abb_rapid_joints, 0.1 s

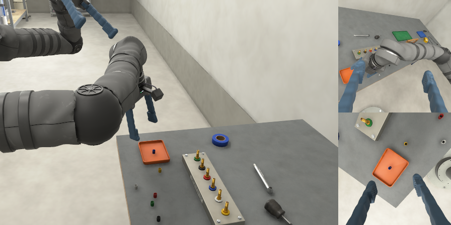R joints 90 0 -90 85 -129 98 -84, 511 151 976, 18 14 -97, -63 -75 -22, 80. L joints 60 54 -3 141 -117 111 18, 385 179 1274, 56 -64 -52, -53 -76 37, 124. Camera 467 -668 1469, 13 87 -47, 99 -12 5
T_ROB_R: MoveAbsJ [90.4,0.2,-90.0,85.1,-128.9,97.6,-83.6], vmax, fine, tool0;
T_ROB_R: g_MoveTo 79.8;
T_ROB_L: MoveAbsJ [60.3,54.3,-2.7,140.6,-117.0,110.9,17.6], vmax, fine, tool0;
T_ROB_L: g_MoveTo 124.0;

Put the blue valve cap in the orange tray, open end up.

T_ROB_R: MoveAbsJ [89.7,8.6,-88.4,102.8,-136.9,93.4,-72.0], vmax, fine, tool0;
T_ROB_L: MoveAbsJ [60.6,54.3,-3.0,140.6,-117.1,111.0,17.6], vmax, fine, tool0;
